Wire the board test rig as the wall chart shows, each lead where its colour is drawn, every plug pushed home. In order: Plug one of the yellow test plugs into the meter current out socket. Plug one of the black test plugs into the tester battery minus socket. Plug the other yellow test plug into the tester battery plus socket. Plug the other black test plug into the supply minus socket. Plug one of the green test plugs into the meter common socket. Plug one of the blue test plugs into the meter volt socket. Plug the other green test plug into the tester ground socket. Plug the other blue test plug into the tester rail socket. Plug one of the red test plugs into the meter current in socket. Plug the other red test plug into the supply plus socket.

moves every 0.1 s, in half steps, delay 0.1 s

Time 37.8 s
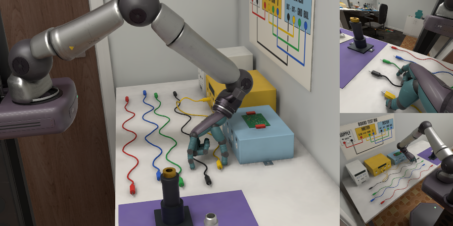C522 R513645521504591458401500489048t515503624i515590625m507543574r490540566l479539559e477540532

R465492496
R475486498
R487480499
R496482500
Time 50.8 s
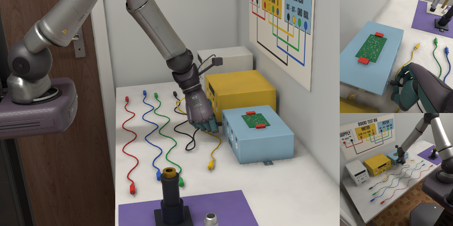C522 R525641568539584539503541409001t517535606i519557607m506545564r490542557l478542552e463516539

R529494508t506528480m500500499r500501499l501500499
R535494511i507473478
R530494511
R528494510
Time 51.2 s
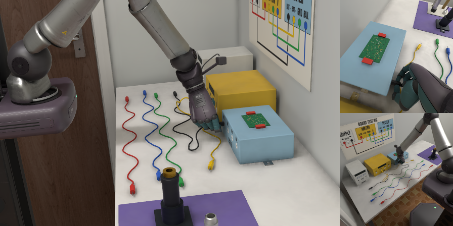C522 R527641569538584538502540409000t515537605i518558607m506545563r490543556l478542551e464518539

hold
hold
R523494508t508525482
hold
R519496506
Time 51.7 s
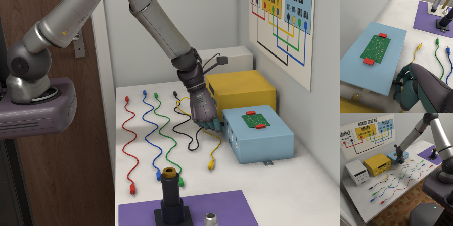C522 R527641569538584538501541409000t513538604i518559607m506545563r490543556l478542551e465518539

R504498500
R492500492
R489502491
hold
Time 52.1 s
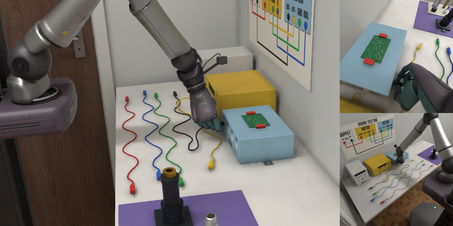C522 R527641569539584538502541409000t513538604i518559607m506545563r490543556l478542551e464518539

hold
hold
Rt506520487i505477485
Rt502508496i502491496
Rt500499500i500501500
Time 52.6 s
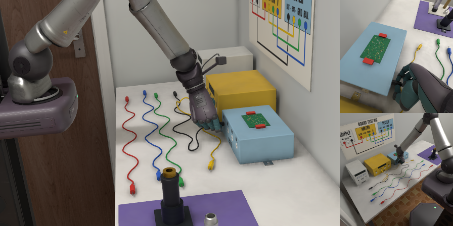C522 R527641569539584539503541409000t514537605i518559608m506545563r490543556l478542551e464517539

Rt500498500i499504500
Rt500496500i499506499
Rt501492501i498507499m500499505r500498503l500498504
Rt502491502i499505500m500499506r500499503l500499503
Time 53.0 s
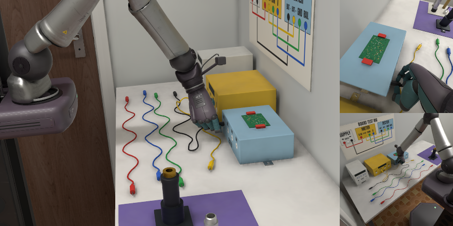C522 R527641569539584539503541409003t514535605i518561608m506545563r490543556l478542551e464517538

R498498499t503494501i500502500m500500506r500498507l500498506
R496498500t502499500m500500506r500500504
R487498499m500500505r500499503l500500503
R479498498t501502500m500499504r500500502l501500502
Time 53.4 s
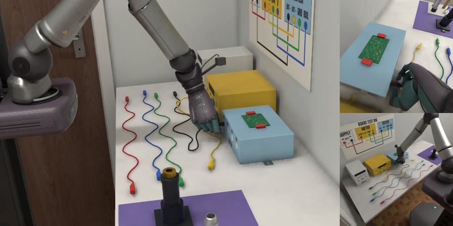C522 R526641568539584538502541409014t517526606i518567607m506544570r490541562l478539557e464517538

R473500497
R471500496r500500502
R477500497r500500502l500500501
Rl500500501
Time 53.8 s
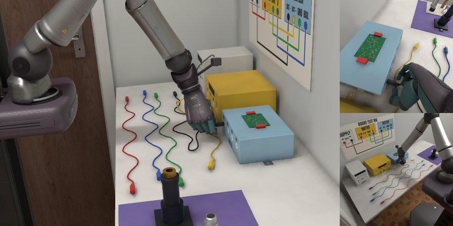C522 R523641568539584539502541409012t517528606i518566607m506543574r490541564l479539558e463516539

Rr500499501
hold
hold
R495490496500504500500
R491480492499508497500
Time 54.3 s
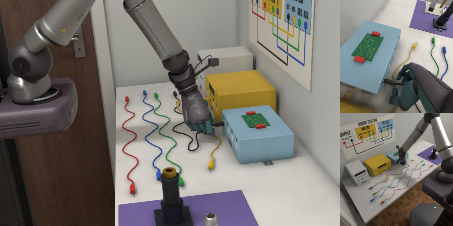C522 R521641568539584538503541409011t518528606i518566607m506543574r490540566l479539559e462515539

R482468486499516493500
R478460480498524490500
R475458478498532488500
R475460476497538486500
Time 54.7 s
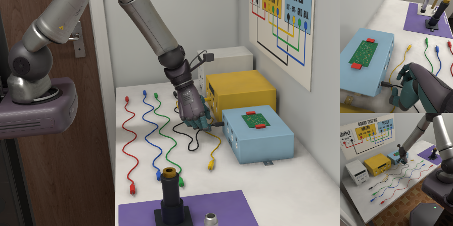C522 R519636565545583533495540408011t518528606i518566607m506543574r490540566l479539559e459512540

R474466474497540486500
R477470473496542485500
R479472469495544487500
R479474467494546489500
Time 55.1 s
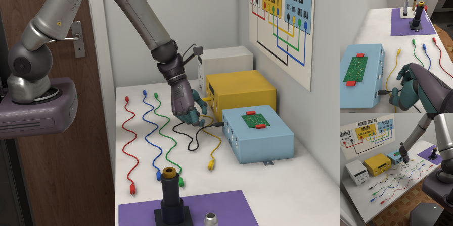C522 R516631561557579522479540411011t518528606i518566607m506543574r490540566l479539559e454507543

R481476463494546489500
R482478462493546491500
R483482458492546492500
R487486455494546493500
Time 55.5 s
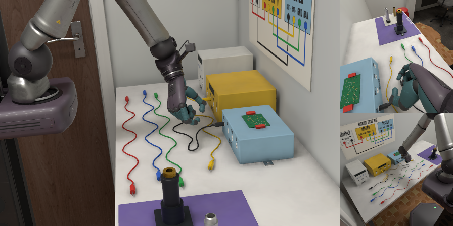C522 R513626555565576503459539418011t518528606i518566607m506543574r490540566l479539559e453505546

R490490452495546496500
R492494448496546498500
R494500447497546501500
R500506445499546502500
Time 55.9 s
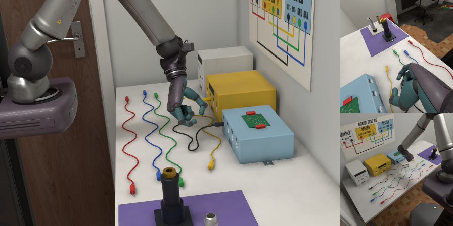C522 R511624546566573482439538430011t518528606i518566607m506543574r490540566l479539559e454506546

R503512447503546503500
R510518448505546504500
R514524452508546506500
R516530457509546508500
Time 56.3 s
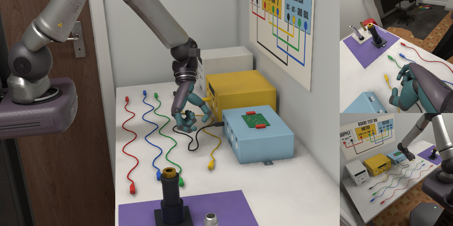C522 R512627535556575464420537453011t518528606i518566607m506543574r490540566l479539559e458510543

R519536462514544508500
R520538469517542507500
R517536475517540505500
R515530480517538505500
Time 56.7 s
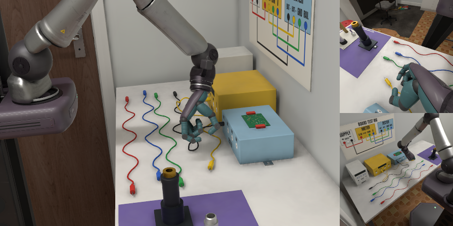C522 R515633529542581458409535478011t518528606i518566607m506543574r490540566l479539559e464517537

R510524487514530504500
R507516490512522503500
R502508494506512501500
hold
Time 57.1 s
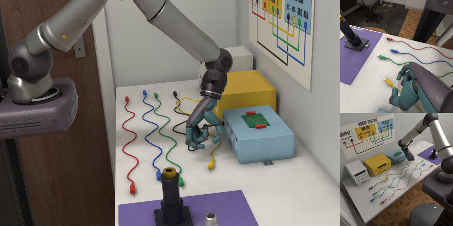C522 R516637527533585458406534495011t518528606i518566607m506543574r490540566l479539559e467523532

hold
hold
R498506495499500506500
R498514490501500513500
R499526482501502522500
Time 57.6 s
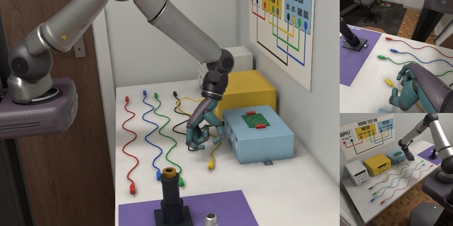C522 R517638527531585458406534498011t518528606i518566607m506543574r490540566l479539559e468524532

R500534476500502530500
R499540473499502532500
R500540476499500532500
R499536482499500528500
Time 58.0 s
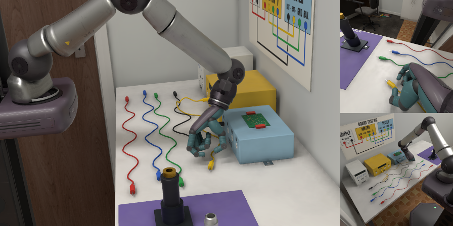C522 R516643523517589458402518499011t518528606i518566607m506543574r490540566l479539559e473534531

R500530491499500523500
R499522497499500517500
R498516499501500513500
hold
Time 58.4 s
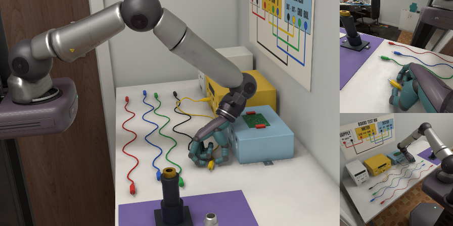C522 R516648521505591458400505499011t518528606i518566607m506543574r490540566l479539559e478544531

R498504499
hold
hold
Rt499505500i500496500
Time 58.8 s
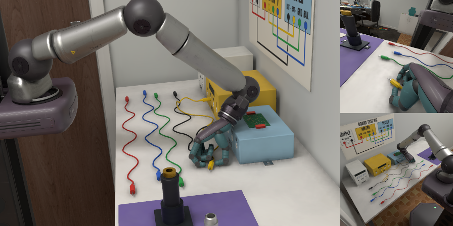C522 R516650521501591458400500499011t518528606i518566607m506543574r490540566l479539559e479546531

hold
Ri500496500
Ri500496501
Ri501496501
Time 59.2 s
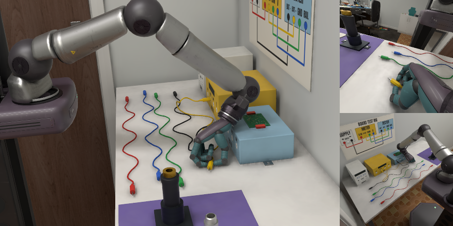C522 R516650521501591458400500499005t518532606i518563607m506543574r490540566l479539559e479546531

Rt500501501i501496501
Rt500498500i500499500
Rt500502498i500497498m500500499r500500499l500500499
Rt501506497i501494496m500500497r500500497l500500497
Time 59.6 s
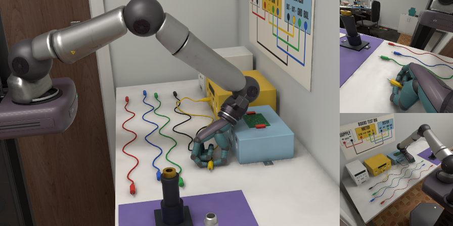C522 R516650521500591458400500499003t518533606i519560608m506543574r490540566l479539559e479546531

Rt501509496i501492496l501500497
Rm500500497r500500497
R498494499498496499500t500509497i501492497m500500497r500500497l501501498
R498488499495490496500t501509497m500500497l500500498
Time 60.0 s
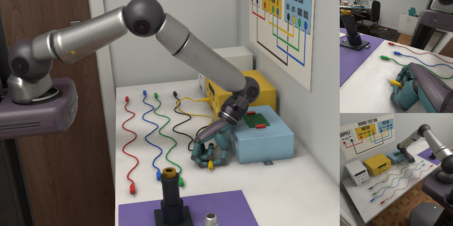C522 R516650521500591458400500499001t518534605i518558606m507543570r490540562l479539556e479547531

R498478499492480494500t501507497i501493497m500500497r500500497l500500498
R496470500489470491500t501504499i501495498m500500497r500500497l500500498
R495462502488464488500t501503499i501496498m500500497l500501498
R492458503486460487500m500500497r500501498l500501498
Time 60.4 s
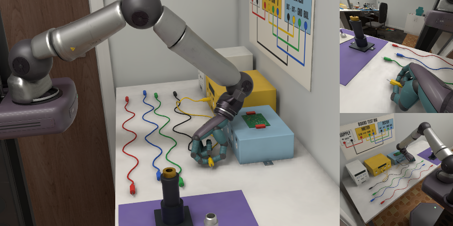C522 R516646521509589454401503487001t518534606i518558608m507543566r491540559l479540554e478542533

R488456508487458486500m500501498l500501498
R486454513487458486500m500501498r499501499
R482454521491458485500
R480456526494458484500m500501499r499501499l500501499
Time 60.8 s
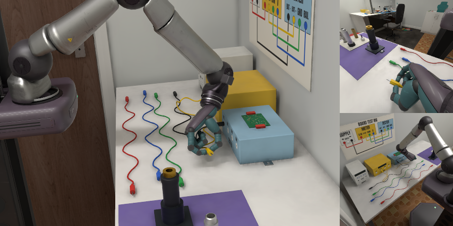C522 R515640522526584452407509466002t518534606i519558608m507544564r490541557l479541552e473530538

R480460531496458485500
R479462534497456486500
R480466537501456487500r500502499
R481470540505456489500
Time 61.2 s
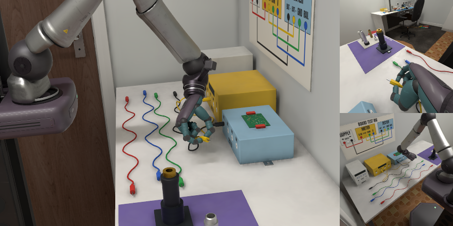C522 R513632528546579460421516440002t518534606i519558608m507545563r490542556l478542551e466519542

R482476542507456490500
R485482546508456492500
R486490548511456496500
R487498549512456497500
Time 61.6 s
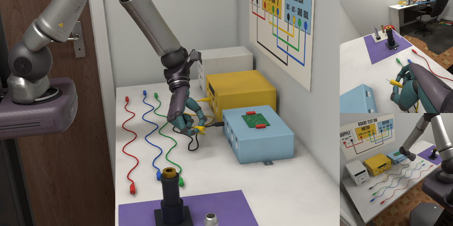C522 R510628536559577476440522423002t518534606i519558608m507545563r490543556l478542551e458510545

R489506545513456499500
R492512543513456501500
R495518541513456506500
R499524539515456506500
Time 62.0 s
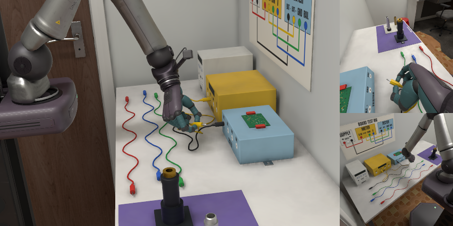C522 R509629544563578495459528413002t518534606i519558608m507545563r490543556l478542551e454506545

R501528533514456508500
R501532527513456510500
R504532521512456512500
R509530515512458512500
